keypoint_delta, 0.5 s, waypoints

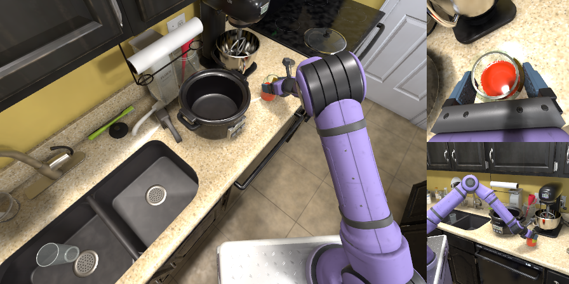R 277 708 696, -38 62 69, 88 0 48, 81. Camera 1708, 0 88 48, 100 0 0

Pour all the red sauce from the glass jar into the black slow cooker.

R499463500508501504490501494
